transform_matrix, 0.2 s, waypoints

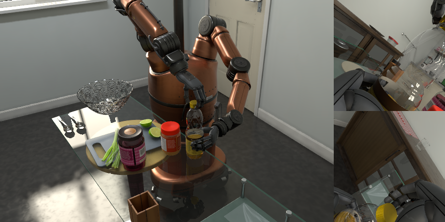R 570 -270 969, 0 -1 -100, 94 35 0, 43, tips 13 11 104, 17 67 105, 3 67 105, -10 67 103. L 568 -278 825, -32 -95 0, -95 32 0, 54, tips 14 -10 105, 17 -82 106, 3 -72 106, -11 -74 103. Camera 1348 -743 1445, -79 37 -49, 45 89 -5
right matrix: -0.347 0.938 -0.002 0.570 0.938 0.347 -0.010 -0.270 -0.009 -0.005 -1.000 0.969; gripper: 0.043; thumb: 0.013 0.011 0.104; index: 0.017 0.067 0.105; middle: 0.003 0.067 0.105; ring: -0.010 0.067 0.103
left matrix: 0.002 -0.948 -0.319 0.568 0.001 0.319 -0.948 -0.278 1.000 0.002 0.001 0.825; gripper: 0.054; thumb: 0.014 -0.010 0.105; index: 0.017 -0.082 0.106; middle: 0.003 -0.072 0.106; ring: -0.011 -0.074 0.103

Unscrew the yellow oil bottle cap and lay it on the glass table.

right matrix: -0.064 0.998 0.003 0.571 0.998 0.064 -0.013 -0.270 -0.013 0.002 -1.000 0.970; gripper: 0.044; middle: 0.003 0.068 0.105; ring: -0.010 0.068 0.103
left matrix: 0.003 -0.948 -0.319 0.568 -0.001 0.319 -0.948 -0.279 1.000 0.003 0.000 0.826; gripper: 0.040; thumb: 0.017 -0.047 0.094; index: 0.017 -0.070 0.108; middle: 0.004 -0.060 0.104; ring: -0.011 -0.068 0.103
